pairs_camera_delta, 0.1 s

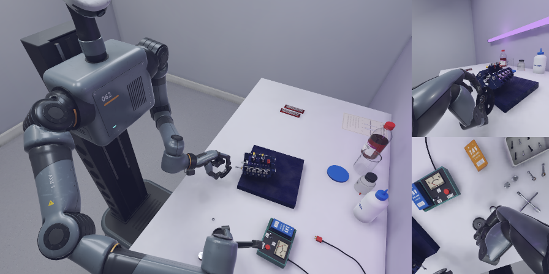R 56 288 742, 7 -35 94, -5 94 35, 0, tips 24 43 81, 23 47 124, 6 44 75, -13 40 67. L 74 134 953, 65 64 41, -59 77 -25, 12, tips 17 -26 108, 26 -64 110, 6 -45 63, -14 -43 56. Camera 832, 0 -71 -71

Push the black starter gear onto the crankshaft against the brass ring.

R: position x=+0 y=+0 z=+0 thumb thumb_x=+1 thumb_y=+2 thumb_z=+0 index index_x=+0 index_y=+1 index_z=+0 middle middle_x=+0 middle_y=+0 middle_z=+0 ring ring_x=+0 ring_y=+0 ring_z=+0 | L: position x=+3 y=-4 z=+8 rotation rx=-6.3 ry=-0.3 rz=-6.7 grip=-12 thumb thumb_x=+1 thumb_y=-5 thumb_z=-2 index index_x=-1 index_y=+6 index_z=-3 middle middle_x=+0 middle_y=+0 middle_z=+0 ring ring_x=+0 ring_y=+0 ring_z=+0
